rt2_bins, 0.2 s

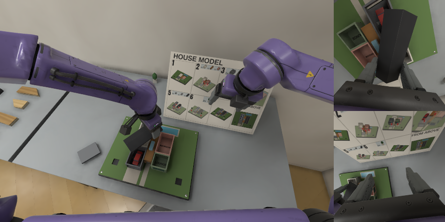R 424 -200 1042, 29 4 -96, -25 -96 -11, 80. L 406 52 912, 5 -2 -100, 79 61 2, 57. Base. Head -1 55. Camera 122 -2 1435, 57 -1 -82, -3 -100 0

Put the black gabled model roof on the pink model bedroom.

0 128 128 128 128 128 128 37 124 118 127 128 131 157 126 128 128 128 128 128
